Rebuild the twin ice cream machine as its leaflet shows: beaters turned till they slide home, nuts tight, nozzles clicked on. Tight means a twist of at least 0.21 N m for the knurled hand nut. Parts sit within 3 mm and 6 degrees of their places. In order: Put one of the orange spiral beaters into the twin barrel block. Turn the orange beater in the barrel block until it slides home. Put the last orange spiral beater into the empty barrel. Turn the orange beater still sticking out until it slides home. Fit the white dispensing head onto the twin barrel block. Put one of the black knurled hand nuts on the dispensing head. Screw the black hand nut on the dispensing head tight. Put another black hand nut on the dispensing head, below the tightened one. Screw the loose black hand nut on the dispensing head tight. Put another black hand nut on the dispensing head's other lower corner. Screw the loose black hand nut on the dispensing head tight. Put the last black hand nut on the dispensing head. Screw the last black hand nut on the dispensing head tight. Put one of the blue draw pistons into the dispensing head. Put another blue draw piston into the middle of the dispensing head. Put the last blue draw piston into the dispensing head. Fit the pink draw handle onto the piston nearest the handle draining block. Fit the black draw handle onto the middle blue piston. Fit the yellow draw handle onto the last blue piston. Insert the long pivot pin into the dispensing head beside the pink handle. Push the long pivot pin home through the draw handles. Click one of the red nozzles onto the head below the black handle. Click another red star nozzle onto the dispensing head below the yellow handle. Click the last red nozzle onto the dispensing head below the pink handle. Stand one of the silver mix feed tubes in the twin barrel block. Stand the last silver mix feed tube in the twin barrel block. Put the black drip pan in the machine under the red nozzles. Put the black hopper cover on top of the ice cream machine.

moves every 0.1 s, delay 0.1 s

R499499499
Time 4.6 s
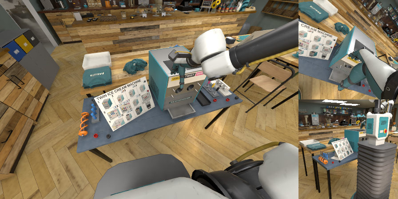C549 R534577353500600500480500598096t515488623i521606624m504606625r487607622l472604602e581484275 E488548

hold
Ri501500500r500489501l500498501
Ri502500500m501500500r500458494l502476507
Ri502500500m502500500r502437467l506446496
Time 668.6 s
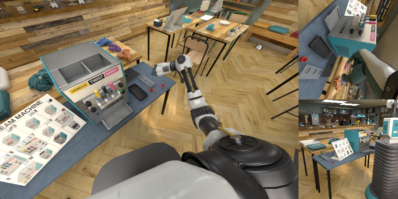C554 R511615400461558571412500452025t515519624i515574626m507543574r490541566l479539559e563607305 E480552

hold
R499502499e501503500
R499508499e502509501
R499516498e502517501
R499521499e503522501
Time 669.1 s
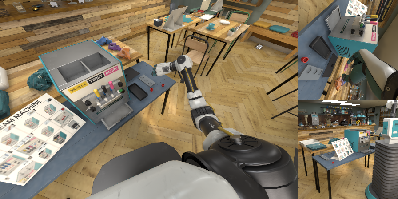C554 R512616399461559571412500452025t515519624i515574626m507543574r490541566l479539559e564607304 E480552

R500525499e503525500
R500526499500500500500e503525501
R499523498e504524501
R499520498e504523502
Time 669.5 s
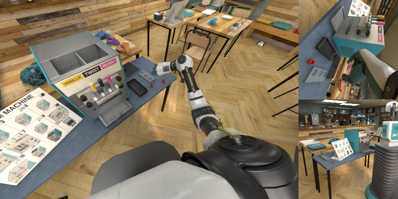C555 R513617397461559571412500452025t515519624i515574626m507543574r490541566l479539559e565607301 E480552

R499520499e504523502
R499519499e504523502
R499520499500500500500e504523502
R500521499e505523502
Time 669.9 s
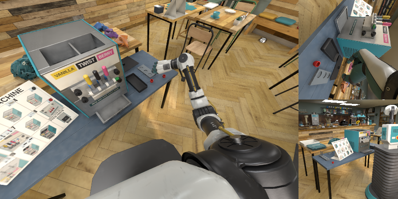C557 R514616393461559571412500452025t515519624i515574626m507543574r490541566l479539559e568607298 E480552

R500521499e505523502
R500519499e505523502
R499518499e505523502
R499520498e506523502
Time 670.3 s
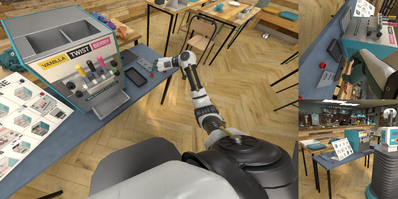C559 R516615389461559571412500452025t515519624i515574626m507543574r490541566l479539559e571607295 E480552

R499520498e506523502
R500519499e506522503
R500517499e506522503
R500516499e507522503
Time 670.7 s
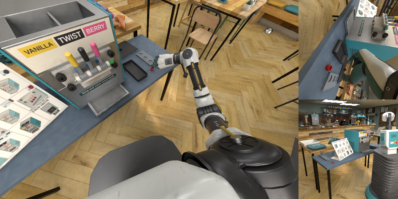C561 R518614385461559571412500452025t515519624i515574626m507543574r490541566l479539559e576606291 E480552

R499512499e509521504
R499506499501500500500e507515504
hold
hold
